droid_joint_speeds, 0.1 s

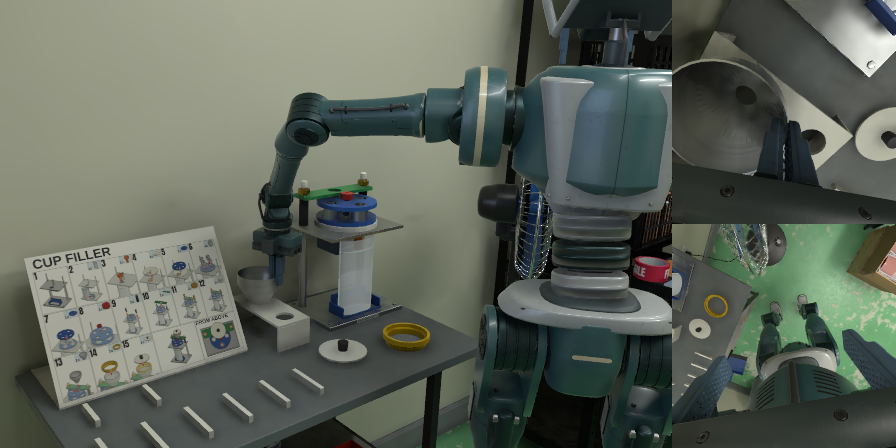R joints 144 17 -92 93 143 -100 81, 288 -12 674, 0 0 -100, 0 -100 0, 110. L joints 33 88 -80 69 109 -46 -42, 257 655 134, 0 0 -100, -27 -96 0, 4. Torso joints 495. Base. Camera -1196 254 705, 95 17 -27, 18 -98 3

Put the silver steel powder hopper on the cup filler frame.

[0.00, 0.01, 0.00, 0.01, 0.00, 0.00, 0.00, 0.00, 0.03, 0.11, 0.04, 0.13, -0.04, -0.07, 0.05, 1.00, 0.001, 0.000, 0.000, 0.00]
